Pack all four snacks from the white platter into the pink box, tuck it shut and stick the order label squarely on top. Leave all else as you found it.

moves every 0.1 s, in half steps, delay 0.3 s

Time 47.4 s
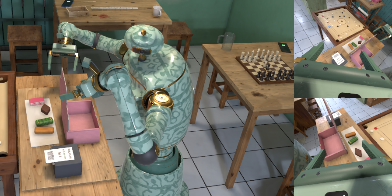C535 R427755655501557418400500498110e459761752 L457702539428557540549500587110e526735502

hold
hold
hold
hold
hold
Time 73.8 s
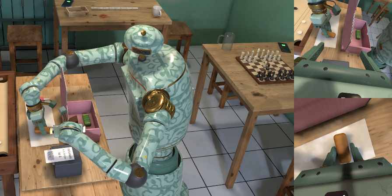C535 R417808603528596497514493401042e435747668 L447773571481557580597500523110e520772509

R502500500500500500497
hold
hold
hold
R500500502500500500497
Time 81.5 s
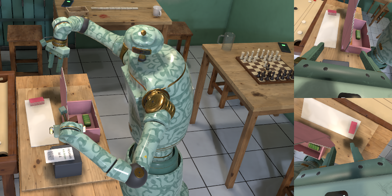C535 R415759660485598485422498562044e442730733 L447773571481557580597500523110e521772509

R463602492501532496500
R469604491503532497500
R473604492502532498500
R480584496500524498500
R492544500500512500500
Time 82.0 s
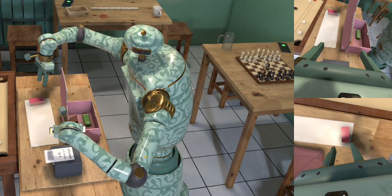C535 R402779660487599490440500580044e438742729 L447773571481557580597500523110e521772509

hold
R502500500
hold
hold
R497516503500500500505
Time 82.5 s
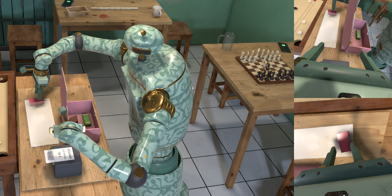C535 R397798659487599494457500590044e437751725 L447773571481557580597500523110e520772509

R493530505
R493536505
R496532499
R497530497
R497528497
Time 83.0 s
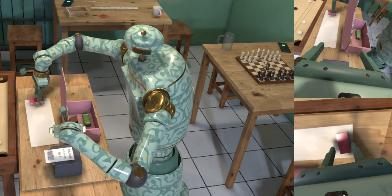C535 R396802659487599494457500590049e438752725 L447773571481557580597500523110e521772509

R500518500
hold
hold
hold
R500498500500500500497
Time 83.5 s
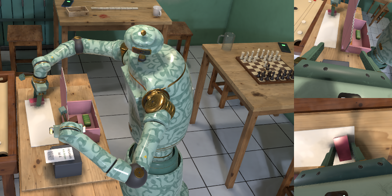C535 R395809659487599494457500590049e438756725 L447773571481557580597500523110e521772509

hold
R500498500500500500497
hold
R502498500500500500497
hold
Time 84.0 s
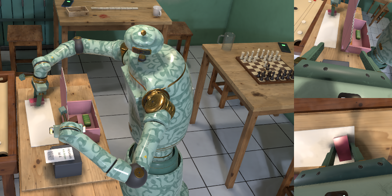C535 R395809659487599494457500590046e438756725 L447773571481557580597500523110e521772509

R502498500500500500497
hold
R500500500500500500497
hold
hold
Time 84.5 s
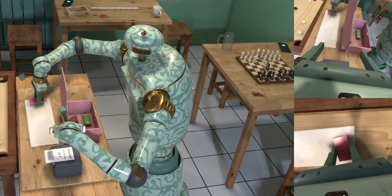C535 R395809659487599494457500590036e438756725 L447773571481557580597500523110e521772509

hold
R502500500500500500497
R502500500500500500496
hold
hold
R513462513500490500500
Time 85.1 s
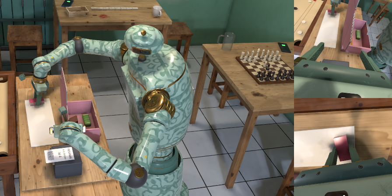C535 R395809659487599494457500590032e438756725 L447773571481557580597500523110e521772509

R529428525500482500500
R547418539498472500500
R563434549498466498500
R575446549499464496500
R585452539501464496500
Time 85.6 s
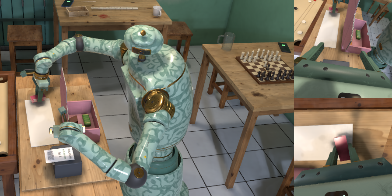C535 R398802661488599493451500587031e439752728 L446773571481557580597500523110e520772509

R593456525500462498500
R596460511498462498500
R599462497499462496500
R601466488501462496500
R595472468501462496500
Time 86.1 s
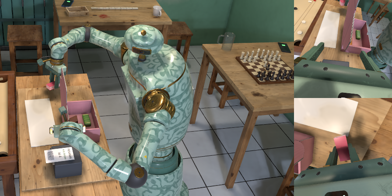C535 R417788671492599489426501568031e448745743 L447773571481557580597500523110e521772509

R587480450499464496500
R577488431499464496500
R565494418498462498500
R557500410498462498500
R549504406498462498500
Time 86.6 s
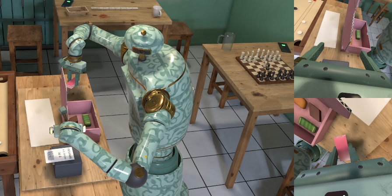C535 R439781667497599487410503543031e447742743 L447773571481557580597500523110e521772509

R544508405498462498500
R538508402498462498500
R534510401498462498500
R531510398498462498500
R528512400496464499500
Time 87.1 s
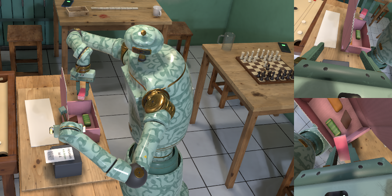C535 R455781643504599487400505508031e434742718 L447773571481557580597500523110e520772509

R525512407496468499500
R518508438498478500500
R508502475
hold
hold
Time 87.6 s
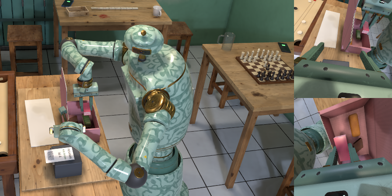C535 R463785618510599489403507476031e431742690 L447773571481557580597500523110e520772509

R508536483498502500500
R516572467498504500500
R517594469e509566469
R513592480e510564482
R508574492
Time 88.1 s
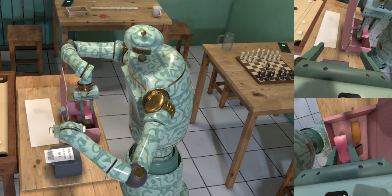C535 R464787613510599489404507473031e431744686 L447773571481557580597500523110e521771509

R505548497
R502522500
R500508500
hold
hold
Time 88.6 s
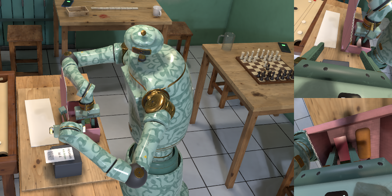C535 R466808608511599488404507474031e433757681 L447773571481557580597500523110e520772509

R502498500500500500513
hold
hold
hold
R499494504
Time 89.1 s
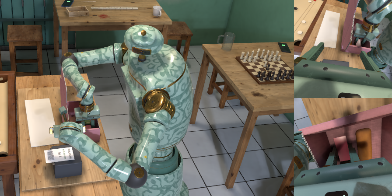C535 R466809608510599488404507474039e433758681 L447773571481557580597500523110e521772509

R494460517496502499500
R486424536490502498500
R479416557480500496500
R472428572475498494500
R467442583471498494500
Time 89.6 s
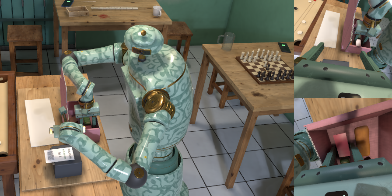C535 R466806609511599487404507474044e432756683 L447773570481557580597500523110e520772509

R466448589469500493500
R468456591469500493500
R466462591471500494500
R463464592471498492500
R459464591471498492500
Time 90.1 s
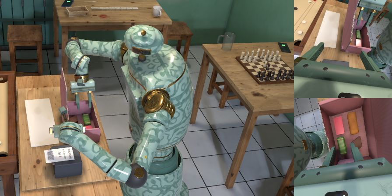C535 R457787630515592463404504473044e434753716 L447773571481557580597500523110e521772509

R453464590469500493500
R444466586469500493500
R428472568469500493500
R413478542469500493500
R406488498471500494500
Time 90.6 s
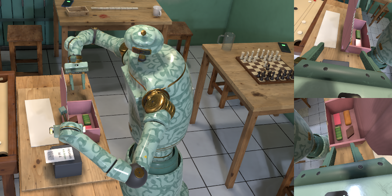C535 R446777654520577440404502471044e456753751 L447773571481557580597500523110e521772509

R411494466475500494500
R444498465484500497500
R479498483
hold
hold
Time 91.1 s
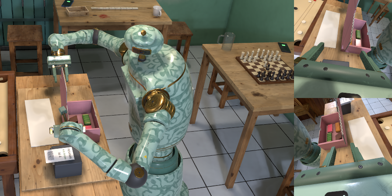C535 R425773657524558422405500470044e460755754 L447773571481557580597500523110e521772509

hold
hold
R500500500 L500498500
R496500499 L496498499 B498500500
R490500498 L490500498 B495500500
R489498495 L488500497 B493500500
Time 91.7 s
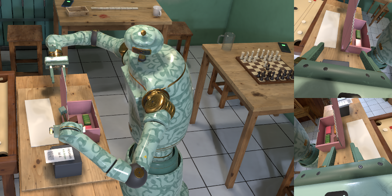C535 R424773656524558422404500471044e458756752 L447773571481557580597500523110e520772509

R485498495 L485498495 B491500501
R481498494 L479498493 B489500501
R477498495 L477498495 B487500501
R475498494 L475498494 B486500500
R473500494 L471500492 B485500501
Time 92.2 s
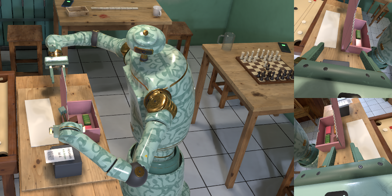C535 R423773656524558422404500470044e458757751 L446773570481557580597500523110e521771510

R471500492 L471500492 B484500501
R471498492500502500500 L471500492 B483500501
R471498492 L471498494 B484500501
R473498494 L471498494 B485500501
R473500492 L473500492498500502500 B485500500
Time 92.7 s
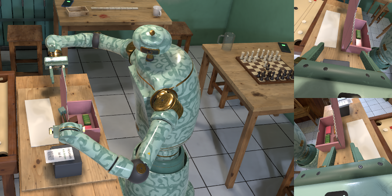C535 R423773656525557422405500470044e461758748 L446773570481557580597499524110e522770514

R475498492 L477500493 B486500500
R480498496 L481498494 B488500501
R482500496 L480498496 B491500501
R487500495 L484498497 B493500500
R492498498 L492500498 B495500500
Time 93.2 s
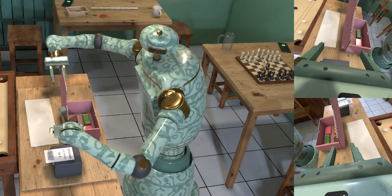C535 R424773656524557422404500471044e464758745 L447773570481557580597500523110e524768518

R496498499 L498500500
hold
hold
L500498500
hold
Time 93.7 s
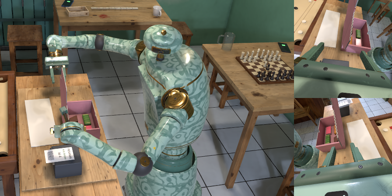C535 R424773656524557422404500471044e465757743 L447773570480557580597500524110e525767520

hold
R499500494498500500540 L497500505502500500500
R495504460492496498540 L477504532508504502500
R492508425487494495540 L456506562516506503500
R501512410485492495533 L458508579516506503500
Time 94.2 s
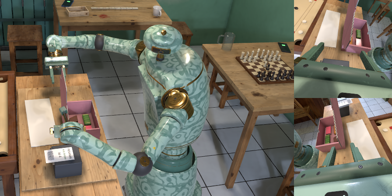C535 R424773656524557422404500471044e465757743 L447773570480557580597500524110e525767520

R520508420486494497500 L480506582514504503500
R544502448490500498500 L513500569507500504500
R559498474496506499500 L537498553503494503500
R563498483498510500500 L543500546502490500500
R564498471500512502500 L536500557500488500500
